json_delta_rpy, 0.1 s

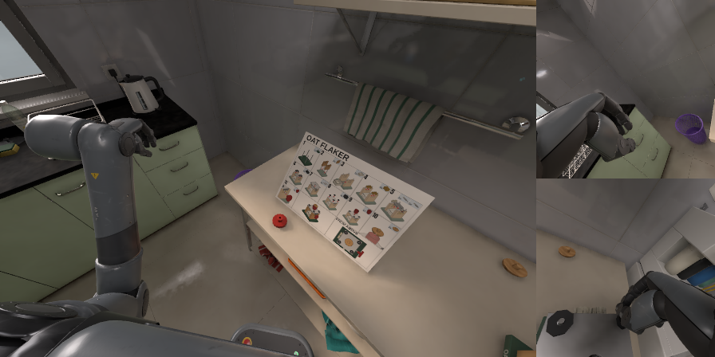R 164 -680 157, 1 -1 -100, 35 -93 1, 0, tips 29 49 117, 24 53 123, 6 45 64, -14 42 56. L 503 420 316, 32 10 -94, -91 -24 -34, 14, tips 16 -31 123, 25 -62 124, 6 -62 124, -13 -40 66. Base. Camera 132 12 648, 67 11 -73, 16 -99 0

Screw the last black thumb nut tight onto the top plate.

{"right": {"rotation": {"roll": -0.1, "pitch": 0.1, "yaw": -2.0}, "thumb": {"thumb_x": -0.1, "thumb_y": 1.6, "thumb_z": 0.0}}, "left": {"position": {"x": 0.2, "y": -0.3, "z": -0.1}}}
